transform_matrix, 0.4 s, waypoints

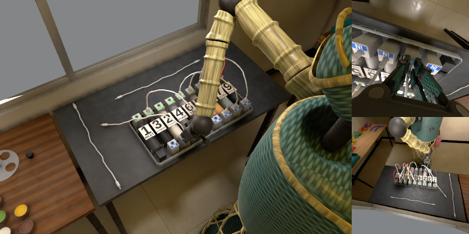R 517 -119 114, 36 -12 -92, 33 95 0, 12. Base. Camera 138 497 1295, 34 -47 -82, -80 -61 2
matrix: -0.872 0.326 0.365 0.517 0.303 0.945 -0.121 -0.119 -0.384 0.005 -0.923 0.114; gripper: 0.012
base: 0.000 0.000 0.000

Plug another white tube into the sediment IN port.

matrix: -0.889 0.319 0.329 0.517 0.299 0.948 -0.112 -0.120 -0.347 -0.002 -0.938 0.099; gripper: 0.000
